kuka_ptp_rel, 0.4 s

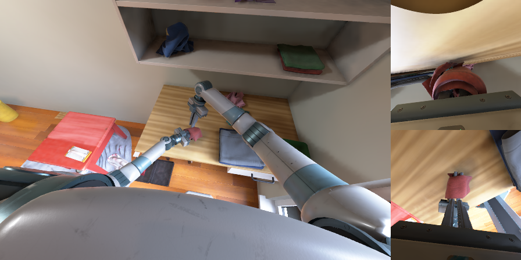R joints 50 -3 -58 65 57 -95 99, 582 116 955, -21 21 -96, -71 -70 1, 10. L joints 8 20 -32 74 114 -20 81, 618 82 832, 68 -68 -29, 71 71 1, 12. Torso joints 932. Base. Head 10 58. Camera 124 14 1642, 52 9 -85, 17 -98 0

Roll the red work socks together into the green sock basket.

R: PTP_REL {A1 -0.58, A2 -0.92, A3 -0.42, A4 -1.08, A5 -0.72, A6 0.96, A7 -0.07}
L: PTP_REL {A1 0.03, A2 -0.03, A3 0.04, A4 -0.09, A5 0.03, A6 -0.06, A7 -0.05}
